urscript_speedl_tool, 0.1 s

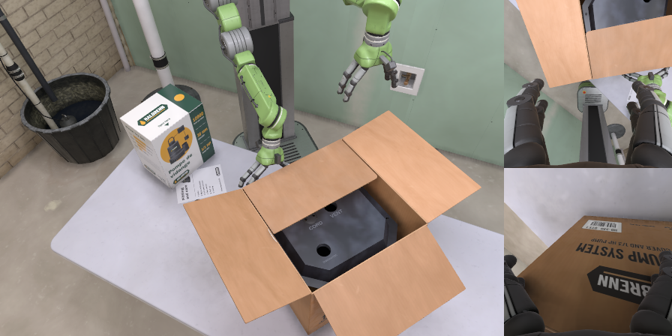R -41 1088 799, -11 91 -39, 83 30 46, 126, tips 18 -101 127, 18 102 129, -18 101 129, -18 -103 128. L 262 734 863, 0 100 0, -95 0 -30, 126, tips 18 74 147, 18 -74 147, -18 -74 147, -18 74 147. Camera 1387, -7 78 63, 100 9 0

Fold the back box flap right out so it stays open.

speedl(in_tool([-0.008, -0.010, 0.007, 0.00, 0.00, 0.00]), a=5) # right
rq_move(0) # right
set_thumb([0.000, 0.000, 0.000]) # right
set_index([0.000, 0.000, 0.000]) # right
set_middle([0.000, 0.000, 0.000]) # right
set_ring([0.000, 0.000, 0.000]) # right
speedl(in_tool([0.002, 0.003, 0.000, 0.00, 0.00, 0.00]), a=5) # left
rq_move(0) # left
set_thumb([0.000, 0.000, 0.000]) # left
set_index([0.000, 0.000, 0.000]) # left
set_middle([0.000, 0.000, 0.000]) # left
set_ring([0.000, 0.000, 0.000]) # left
